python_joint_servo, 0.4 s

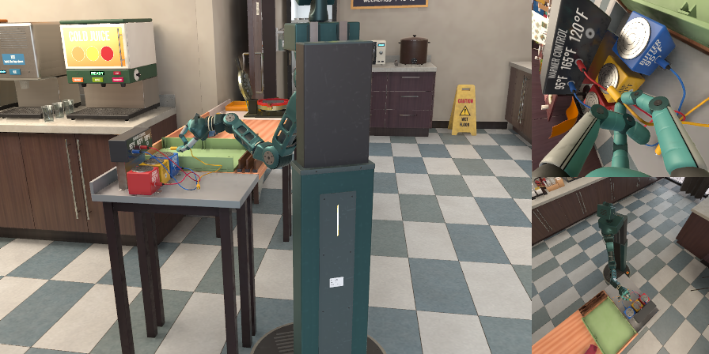R joints -33 24 93 59 -47 132, 498 439 146, 22 72 -66, -22 -62 -75, 16, tips 0 28 104, 9 5 151, -9 5 151. Torso joints 657. Base. Camera -1538 507 645, 93 -20 -30, -21 -98 -2
arm.servo_j([-0.576, 0.421, 1.631, 1.031, -0.823, 2.300])
arm.gripper.move(0.016)
arm.move_thumb(0.000, 0.028, 0.104)
arm.move_index(0.009, 0.005, 0.151)
arm.move_middle(-0.009, 0.005, 0.151)
torso.move(0.657)
base.move(0.000, 0.000, 0.000)

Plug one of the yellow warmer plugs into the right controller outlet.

arm.servo_j([-0.655, 0.656, 1.264, 0.956, -0.600, 2.273])
arm.gripper.move(0.001)
arm.move_index(-0.001, -0.001, 0.145)
arm.move_middle(0.001, -0.001, 0.145)
